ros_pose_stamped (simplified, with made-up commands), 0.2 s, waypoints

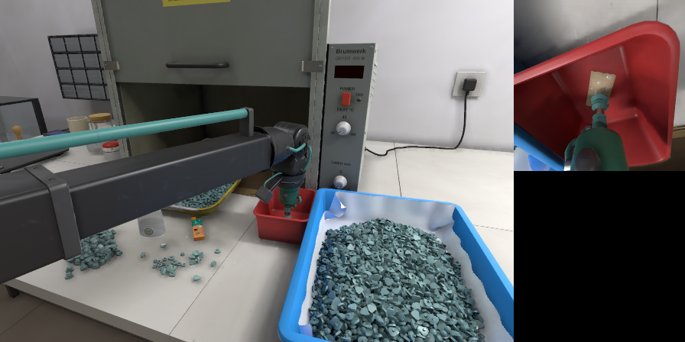R 1086 -143 11, 0 0 -100, -17 99 0, 40. Camera 558 -407 373, 78 51 -37, 54 -84 -1
pose: {position: {x: 1.0865, y: -0.1429, z: 0.0114}, orientation: {x: -0.085, y: 0.996, z: 0.000, w: 0.000}}
gripper: {position: 0.0400}

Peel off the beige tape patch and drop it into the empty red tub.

pose: {position: {x: 1.0867, y: -0.1453, z: 0.0114}, orientation: {x: -0.086, y: 0.996, z: 0.000, w: 0.000}}
